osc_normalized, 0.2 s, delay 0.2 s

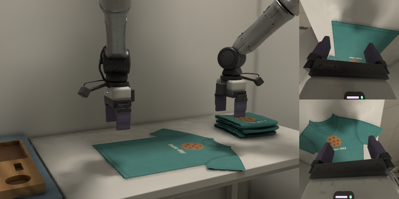R -88 -191 150, 0 0 -100, -100 5 0, 94. L -68 197 148, 0 0 -100, 100 -5 0, 94. Base. Camera -975 529 385, 89 -43 -18, -43 -90 0

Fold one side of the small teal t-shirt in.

[0.016, -0.015, -0.151, 0.000, 0.001, 0.007, -0.19, -0.001, -0.011, -0.150, 0.001, 0.001, 0.011, -0.15, 0.000, 0.000, 0.000]
